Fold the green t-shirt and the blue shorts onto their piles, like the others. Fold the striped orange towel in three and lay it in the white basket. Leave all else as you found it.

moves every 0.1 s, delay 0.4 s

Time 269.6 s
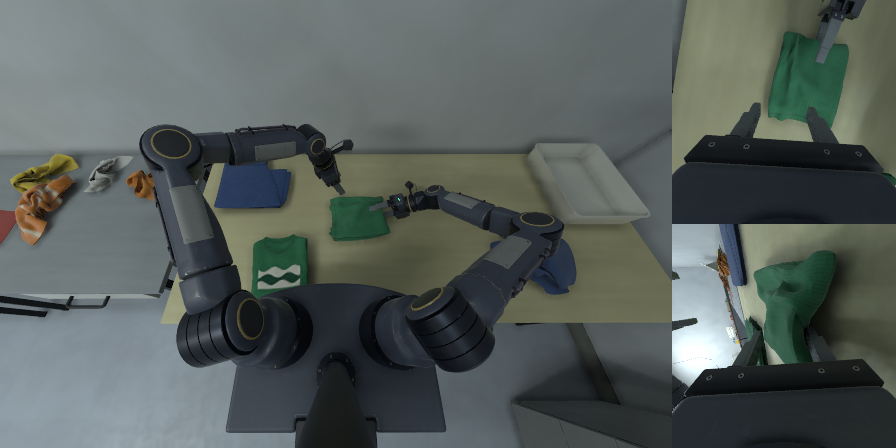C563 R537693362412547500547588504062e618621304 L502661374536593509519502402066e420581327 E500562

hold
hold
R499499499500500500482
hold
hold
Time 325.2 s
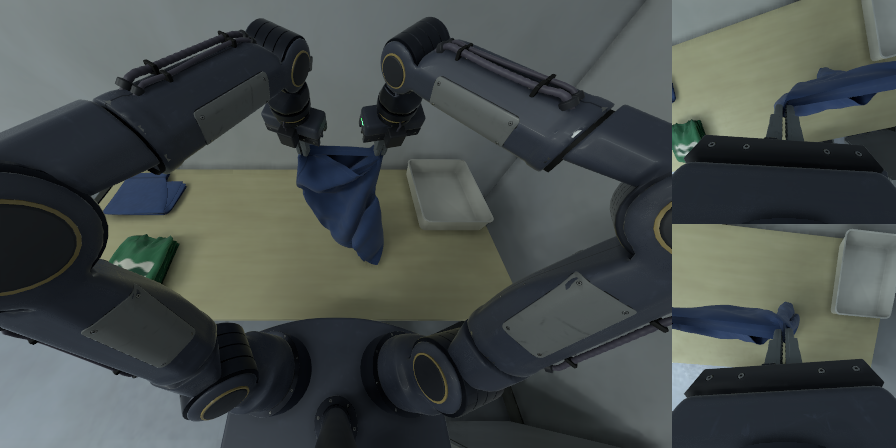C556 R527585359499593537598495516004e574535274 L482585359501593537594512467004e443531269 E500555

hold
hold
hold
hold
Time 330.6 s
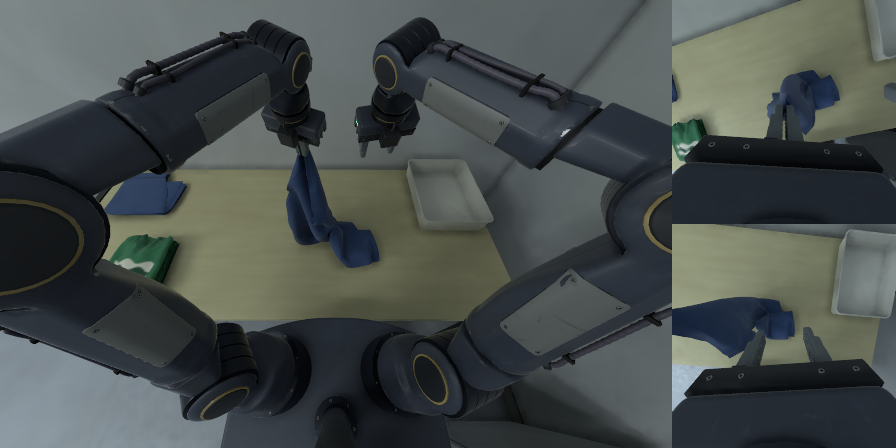C556 R524585359500593537599494516054e573535276 L481585360500593537594513468004e443531269 E500555

R516500496500498504506 L499489498500499496500
R526500493499497506500 L500482497501498494500
R531501492498496508510 L500479496501498492500
R534503491498495509500 L498475496501498491500
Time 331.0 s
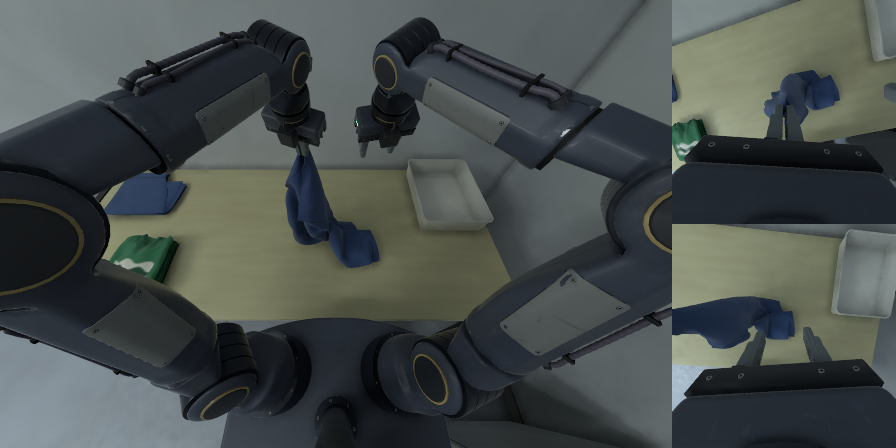C556 R525585359499593537599495516054e573535275 L481585360501593537594512468004e443531268 E500555

R535504491498495510505 L498474497500498490500
R535506491498495510500 L498471497501497489500
R533509491497494511506 L498470496501497488500
R526511491497493513500 L498467496501497487500
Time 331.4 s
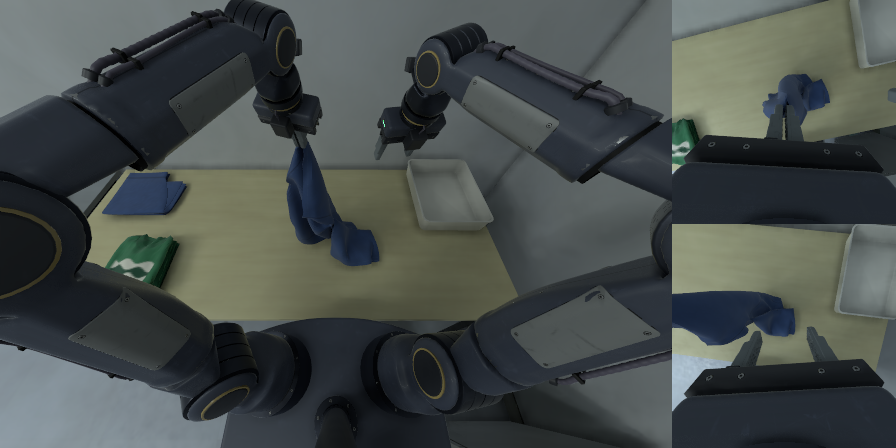C556 R537586357487593535598505521064e579535265 L481577359510592538596502470004e440531267 E500555

R519513492497493514504 L498464496501497486500
R510516493498493514500 L498465496501497486500
R502520494500493515500 L498467495500497486500
R497524495501494515500 L498471495500498487500
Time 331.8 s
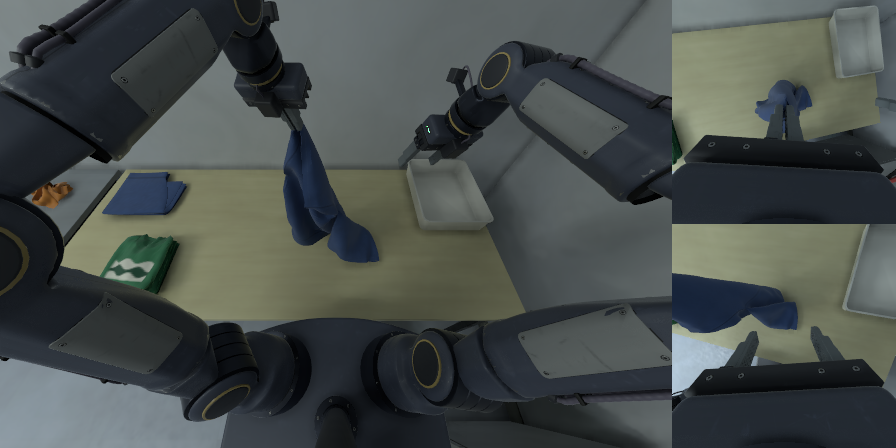C556 R551590353469590529593523529075e581535258 L480564358523589539596486474004e436531265 E500555

R497530495501495515504 L498471496500498488500
R497533496501495514500 L498473497499498489500
R498535496501495513500 L499476496499498489500
R498535497502495511500 L499479497500498490500
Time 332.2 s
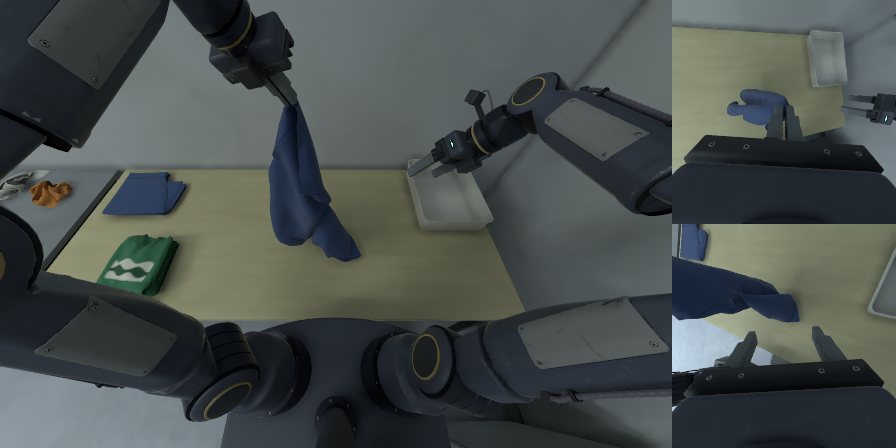C556 R553598351447581524583542538079e582535260 L480551356539583541592468478004e433531264 E500555

R498536497502496511504 L498479496500498491500
R498536497501496510500 L499480496500498491500
R499535498501496510500 L499481497500498492500
R498529498501497508500 L499485498500499493500
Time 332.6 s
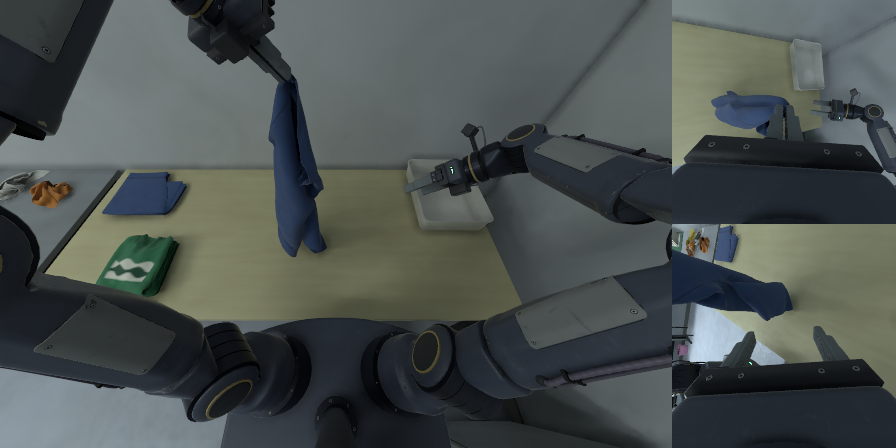C556 R552613350431569521570556544083e586538267 L479541356550576541587454481003e432531264 E500555

R498520498500498505500 L499489498500499495500
R499509498500499502500
hold
hold
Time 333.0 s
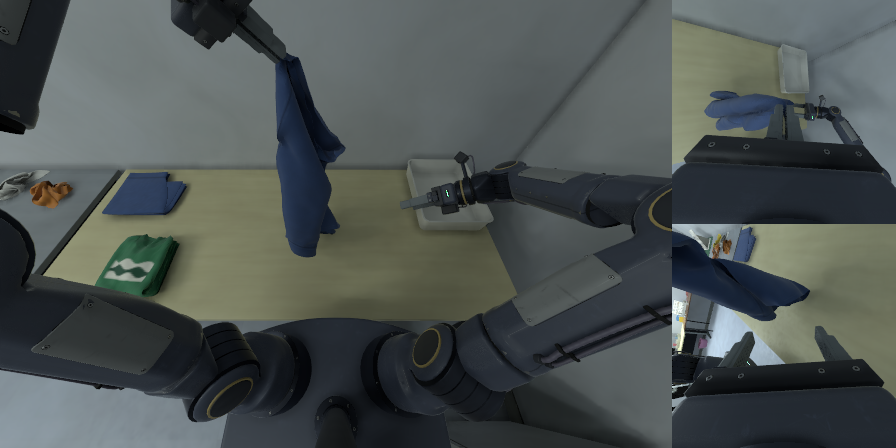C556 R551628350421558518559565549087e593545277 L479534355557571542581444484003e431532264 E500555

R499500499500500500500
hold
hold
L499498498
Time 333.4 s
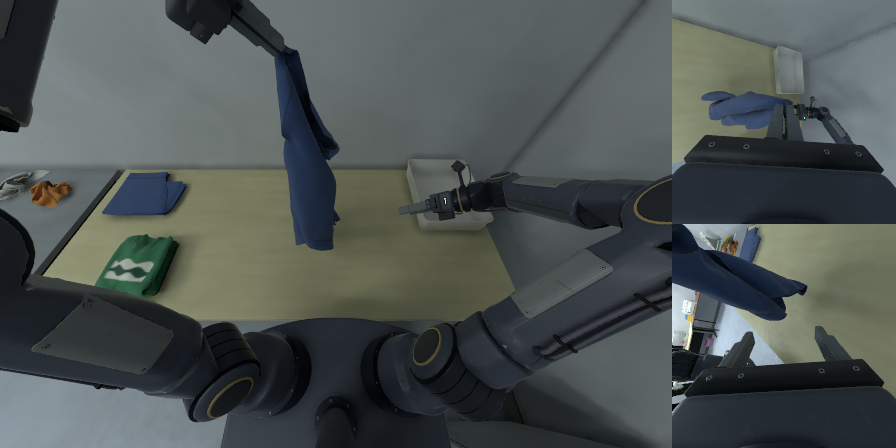C556 R551630349419557518557566549087e594546279 L479533355558570542580443484003e431532264 E500555

hold
hold
hold
hold
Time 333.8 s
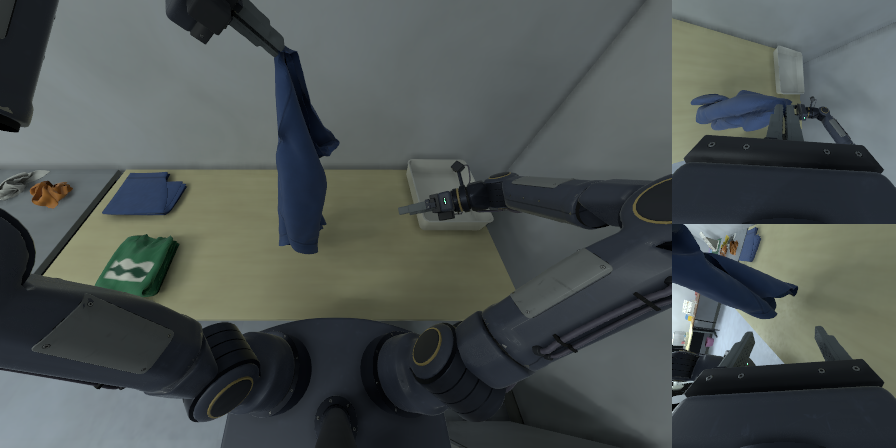C556 R551630349419556518557566549087e594546279 L479533355558570542580443484003e431532264 E500555

hold
hold
hold
hold
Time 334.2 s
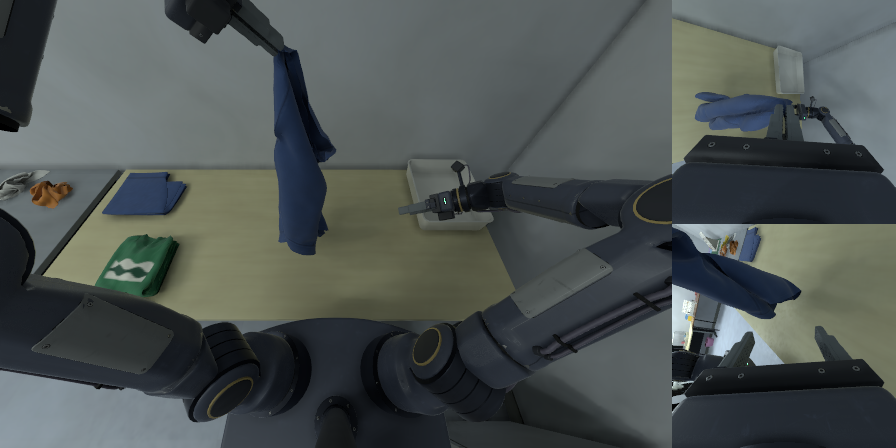C556 R551630349419556518557566549087e594546279 L479533355558570542580443484003e431532264 E500555

hold
hold
hold
hold
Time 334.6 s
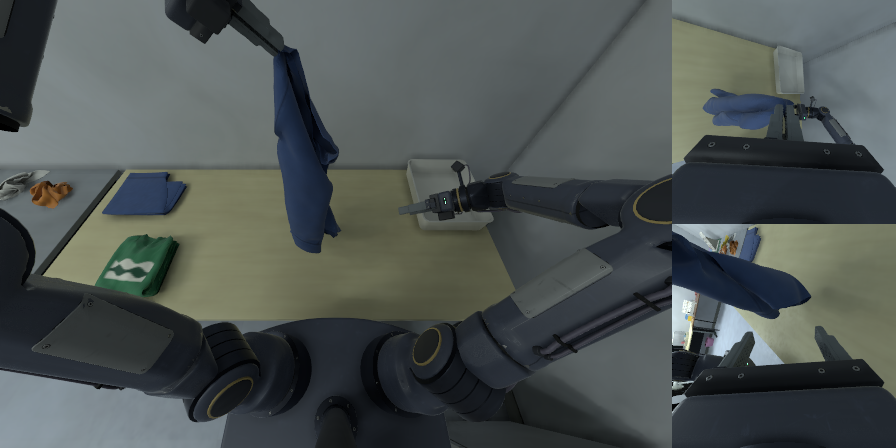C556 R551630349419556518557566549087e594546279 L479533355558570542580443484003e431532264 E500555

hold
hold
hold
hold
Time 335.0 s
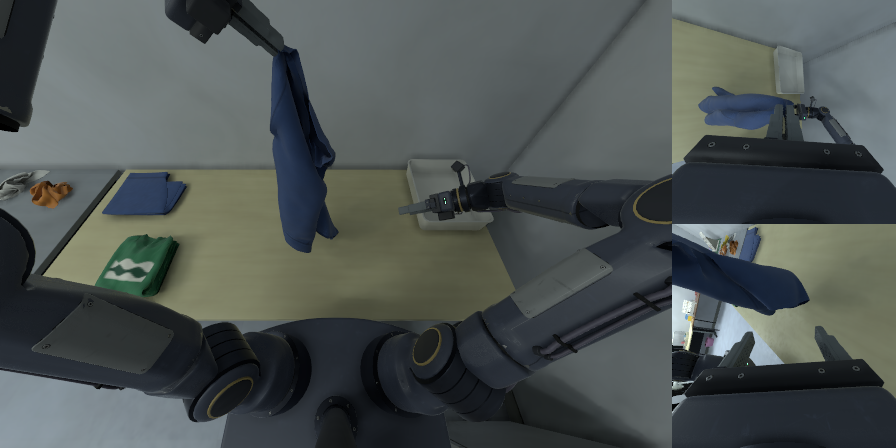C556 R551630349419556518557566549087e594546279 L479533355558570542580443484003e431532264 E500555

hold
hold
hold
hold
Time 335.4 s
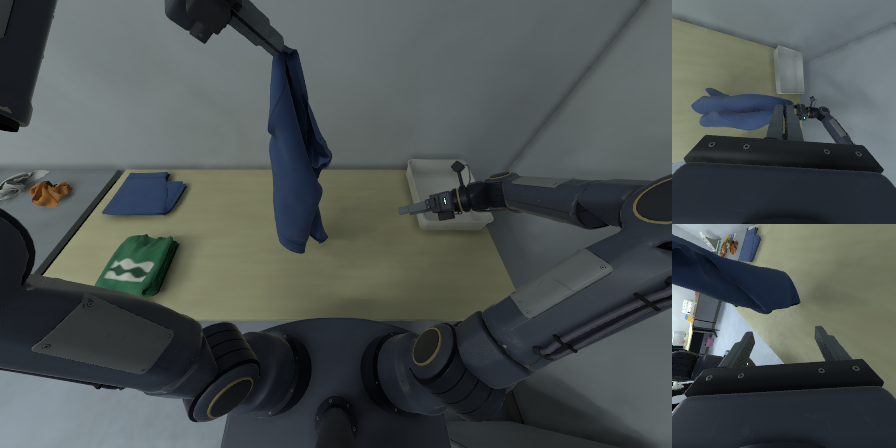C556 R551630349419556518557566549087e594546279 L479533355558570542580443484003e431532264 E500555

hold
hold
hold
hold
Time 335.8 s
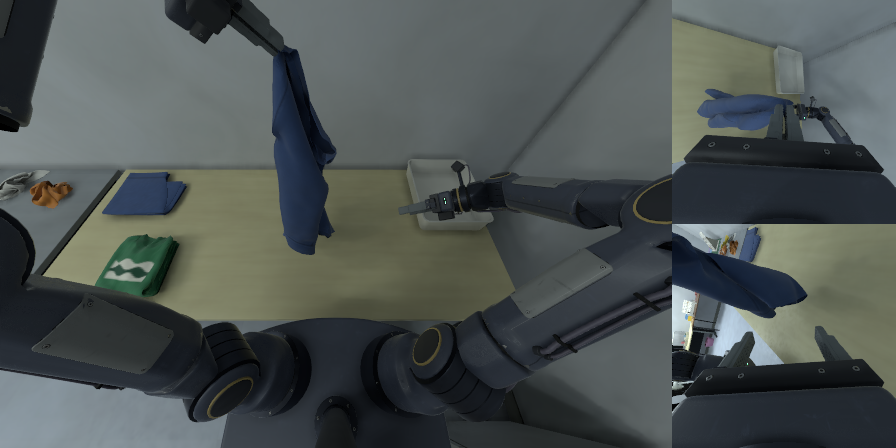C556 R551630349419556518557566549087e594546279 L479533355558570542580443484003e431532264 E500555

hold
hold
hold
hold
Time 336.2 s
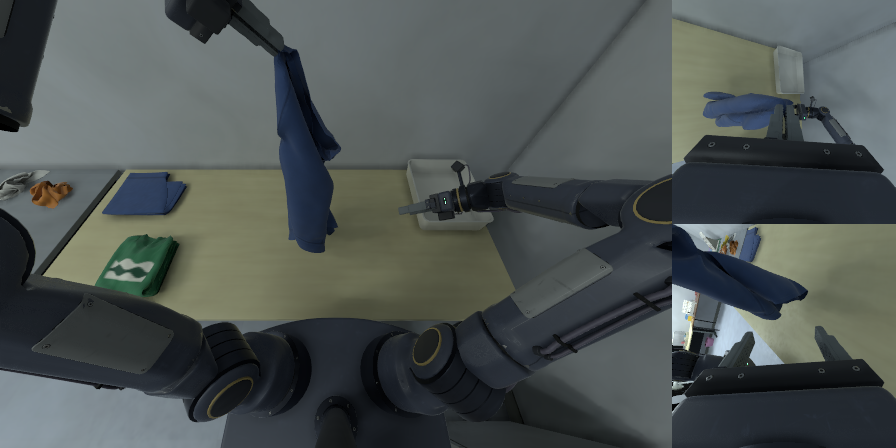C556 R551630349419556518557566549087e594546279 L479533355558570542580443484003e431532264 E500555

hold
hold
hold
hold
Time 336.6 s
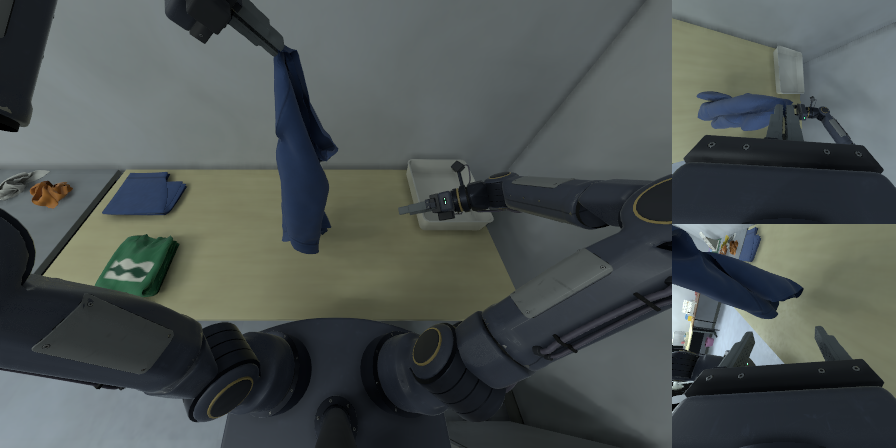C556 R551630349419556518557566549087e594546279 L479533355558570542580443484003e431532264 E500555

hold
hold
hold
hold
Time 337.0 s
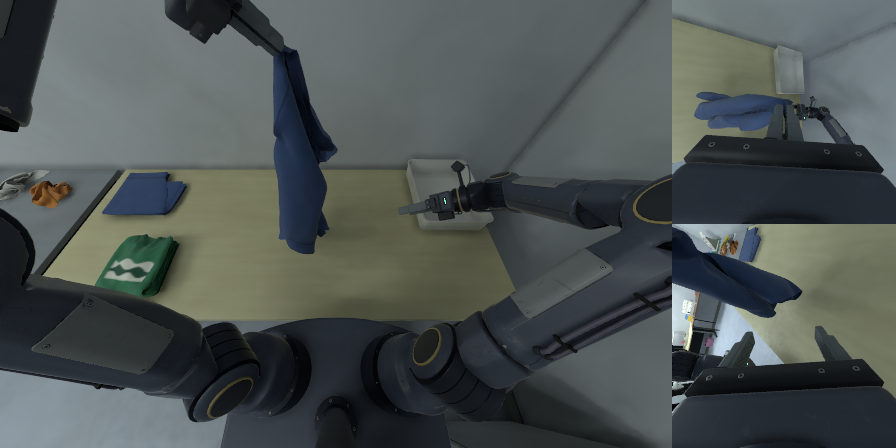C556 R551630349419556518557566549087e594546279 L479533355558570542580443484003e431532264 E500555

hold
hold
hold
hold
